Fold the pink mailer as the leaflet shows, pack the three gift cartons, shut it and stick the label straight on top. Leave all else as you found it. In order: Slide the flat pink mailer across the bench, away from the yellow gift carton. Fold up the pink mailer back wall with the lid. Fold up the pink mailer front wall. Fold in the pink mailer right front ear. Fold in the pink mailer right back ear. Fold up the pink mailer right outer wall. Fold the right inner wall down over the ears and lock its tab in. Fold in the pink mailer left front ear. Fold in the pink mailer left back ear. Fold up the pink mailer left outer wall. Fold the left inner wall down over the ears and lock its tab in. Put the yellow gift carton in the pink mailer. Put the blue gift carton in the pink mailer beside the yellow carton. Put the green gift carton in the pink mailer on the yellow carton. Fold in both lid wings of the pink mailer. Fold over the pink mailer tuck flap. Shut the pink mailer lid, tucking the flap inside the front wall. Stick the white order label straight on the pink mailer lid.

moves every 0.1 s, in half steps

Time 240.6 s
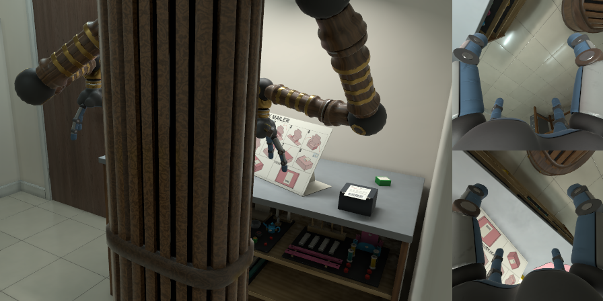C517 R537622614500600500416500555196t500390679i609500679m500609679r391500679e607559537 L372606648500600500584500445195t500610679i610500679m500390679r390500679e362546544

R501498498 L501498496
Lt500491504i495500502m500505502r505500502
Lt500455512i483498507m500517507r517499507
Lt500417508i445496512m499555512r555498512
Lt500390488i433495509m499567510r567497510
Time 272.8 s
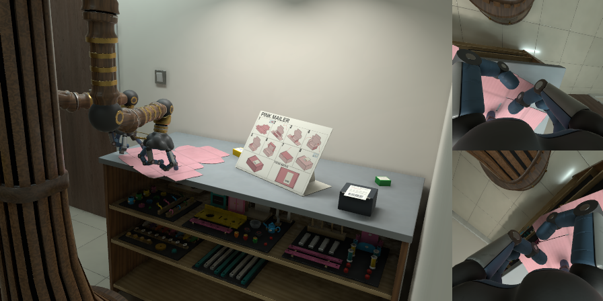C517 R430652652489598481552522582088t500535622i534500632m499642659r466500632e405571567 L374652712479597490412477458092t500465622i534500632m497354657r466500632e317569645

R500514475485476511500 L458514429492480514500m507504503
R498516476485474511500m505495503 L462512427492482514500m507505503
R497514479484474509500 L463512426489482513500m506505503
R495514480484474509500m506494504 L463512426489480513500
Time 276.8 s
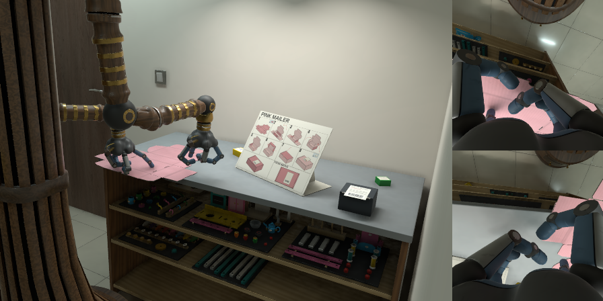C517 R482646656493600503458494591086t500535622i534500632m500640660r466500632e417571576 L392662669507600505416509447086t500465622i534500632m500360661r466500632e299571613

R584516581514452508500 L497536504524500473500
R576518586514452508500 L497534504526500476500m500498499
R571518586516454507500 L498532505528500480500m499497498
R557514578515462506500 L498526505527498483500m499497498
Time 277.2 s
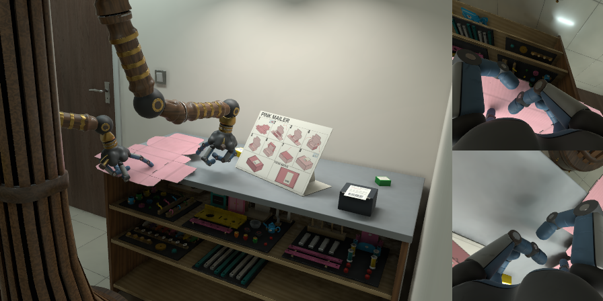C517 R500651674483598509429481568086t500535622i534500632m500640660r466500632e439563596 L393669670524594523419533452086t500465622i534500632m500360660r466500632e291568604

R545510569514468504500 L498522505524498486500m499497498
R539510561513470502500 L499520507521500488500m499498499
R522504540509480500500 L500520509524500486500
R506500515 L501524513530500483500m500502501
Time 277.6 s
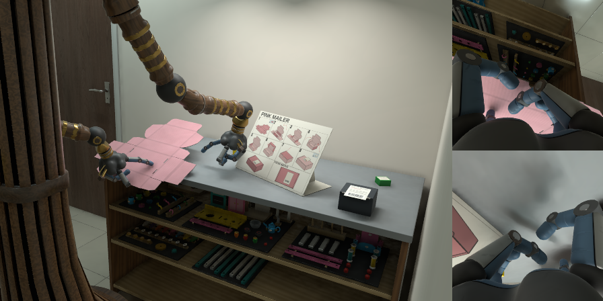C517 R509653688477597513417474550086t500535622i534500632m500640660r466500632e453552609 L394673673533586539423549459089t500465622i534500632m499357659r466500632e288567600

L502522512529500482500m500503502
L501518511525500484500m501504502
R489498504500498500500 L502516508521500488500m501504502
R469498527501492502500 L503508505m501501501
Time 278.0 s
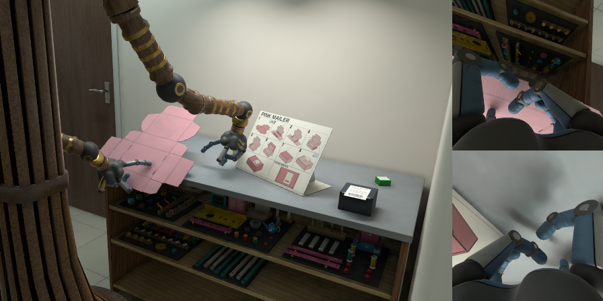C517 R508653688477597513417474549086t500535622i534500632m500640660r466500632e453553609 L396677676543572555430564470085t500466622i534500632m500361661r466500632e292566594

R450496546501486502500 L501502502503500496500m500499499
R442496553500484500500 Lm500497498
R440496552501484502500
R441494551502486503500
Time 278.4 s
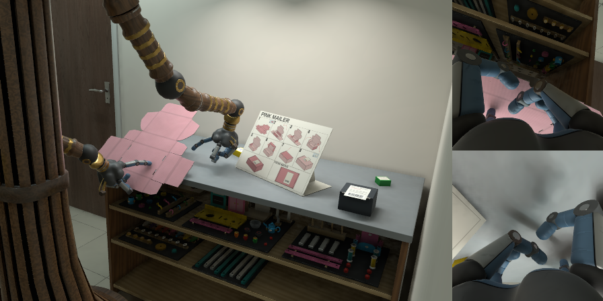C517 R496653699475596511412473539086t500535622i534500632m500640660r466500632e452550616 L396677676544571556431566471086t500466622i534500632m500360661r466500632e293566593

R443494550501486502500
R441494551501484502500 Lm500499500
R447494545502484503500 Lm499500500
R469486527502488503500 Lm500501500
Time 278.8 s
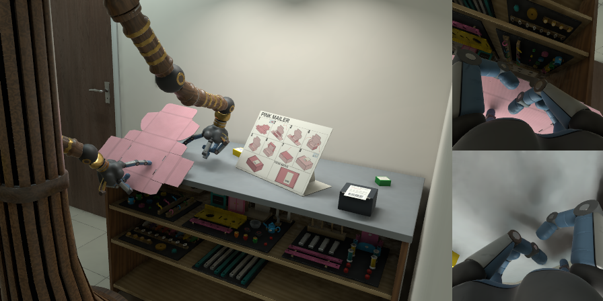C517 R484652711472596508409471528086t500535622i534500632m500640660r466500632e450545624 L396677676544571556431566471087t500465622i534500632m500359660r466500632e293566593

R488480507501492502500 L497498499497500502500
R495480498503494501500 L494492494488500507500
R496484497502494503500 L492486491481500511500m500499499
R497488499501494502500 L493482488476500514500m500497498
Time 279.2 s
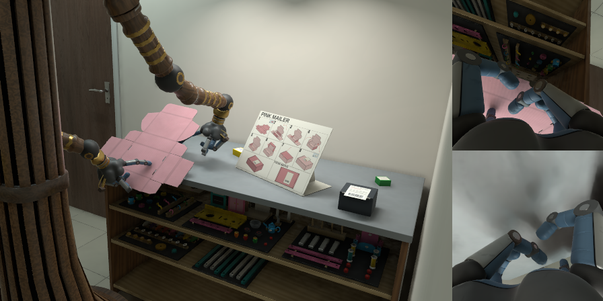C517 R483649711470595507408469523086t500535622i534500632m500640661r466500632e450545624 L395676675540577550428560466085t500465622i534500632m500361661r466500632e289566596

R498492501m501500500 L492478486469500518500m499497498
R497496499 L492474486465500520500m499497498
Rm501501500 L493472488463500520500
L494470490463500523500m499498499
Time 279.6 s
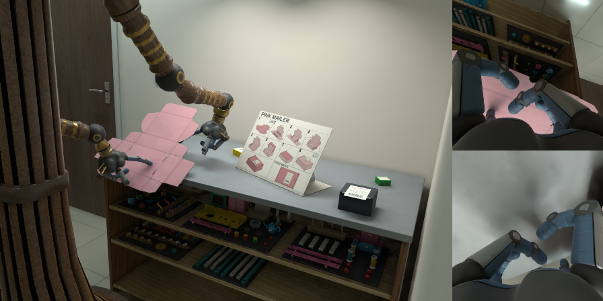C517 R483648712470595507407469521086t500535622i534500632m500640660r466500632e450545625 L393670671530590531421542455088t500465622i534500632m500358659r466500632e288567601

L496470493463500523500m498500500
Rm500498501 L498474497464500525500m499502502
Rm499499500 L499484498469498531500m499504503
Rm499499500 L497492499474498535500m500504503
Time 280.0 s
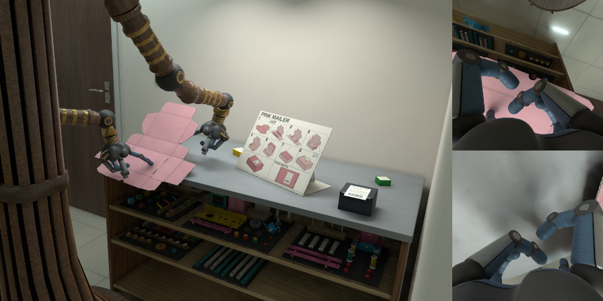C517 R483648712470595507407470522084t500535622i534500632m500638662r466500632e450545625 L392664669516598511417520448089t500466622i534500632m499357658r466500632e294570608

Rm499499500 L497494499473498538500
L497492499472498541500m501504503
Rm501500499 L498488497472500543500m502505503
Rm502502498 L498486497470500544500
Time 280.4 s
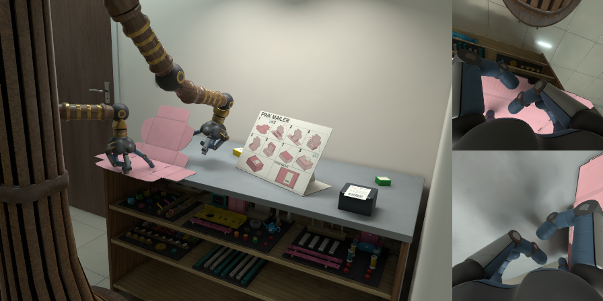C517 R483648712470595507407470522082t500535622i534500632m499636663r466500632e450545625 L391659669497600499415497447090t500466622i534500632m500356658r466500632e303571619

Rm503505497 L498486497470500544500m502505503
Rm504504497 L498492497472500543500m502505504
Rm503504497 L495506496476502534500
Rm502505497 Lm501505504
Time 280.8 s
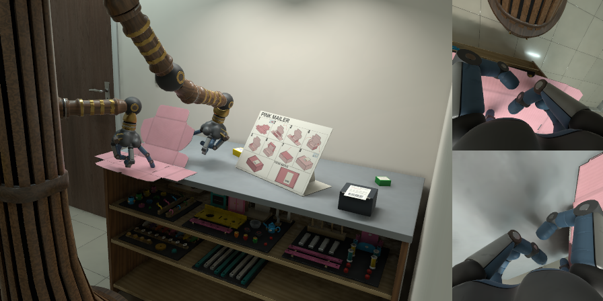C517 R483648712470595507407470522085t500535622i534500632m502639661r466500632e450545625 L391653669483598490417480448089t500465622i534500632m501357659r466500632e311571629

Rm500504498 Lm500506504
Rm498504498 L492524491485500522500m499506504
Rm496501499 Lm498506504
Rm496499500 Lm497506504
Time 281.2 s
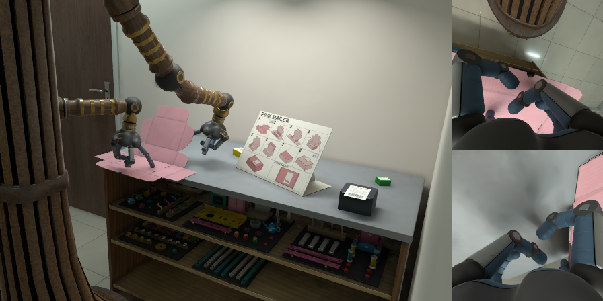C517 R483648712470595507407470522088t500535622i534500632m500642660r466500632e450545625 L392653669483598490417480448089t500465622i534500632m501357659r466500632e311571629

R496494493500500500500m497499500 Lm496506504
R487486477499506494500m500499500
R480480461498510488500m503498501 Lm498506504
R476478454497510486500m507498501 Lm499507505
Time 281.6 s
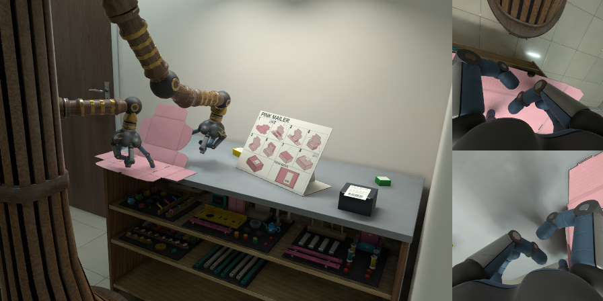C517 R481645707475597507407474526085t500535622i534500632m497639661r466500632e445553616 L392653669483598490417481448088t500465622i534500632m499358659r466500632e311571629

R475478455495510487500m507498501 Lm500507505
R465476446492516482500m507499500 Lm501507505
R456470433491520475500m505501499 Lm503507505
R451476429491518475500m502504497 Lm503507505
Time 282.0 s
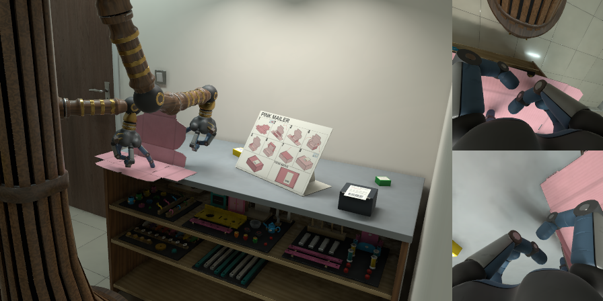C517 R475639695490599504409489539083t500535622i534500632m504637663r466500632e432563601 L392653669483598490417480448089t500466622i534500632m500357659r466500632e311571629

R453492437490514478500m498504497 Lm503507505
R459510447489512481500m494504497
R466522455491508484500m493504498 Lm501508506
R469528460490506487500m494504498 Lm499508506
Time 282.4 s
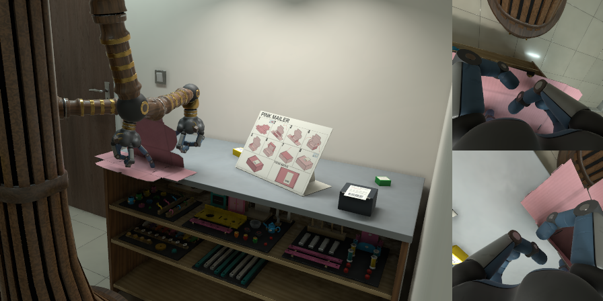C517 R466640683503600499413504549086t500535622i534500632m496640660r466500632e422568589 L391653669483598490417480447089t500466622i534500632m502357659r466500632e312571629

R472530463491506489500m500503498 Lm497508506
R476528465494504490500m506499501 Lm496508506
R478528469494504490500m507497502 Lm495508506
R483524478493502492500m507496503
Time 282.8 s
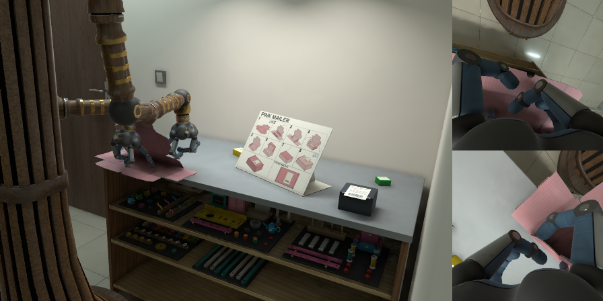C517 R461645676509599495417510554091t500535622i534500632m495645657r466500632e417570583 L391653669483598490417480448089t500465622i534500632m499357658r466500632e312571629

Rm507496503
Lm499508506
R497510495m507496502 Lm501509506
Rm507496502 Lm503509506
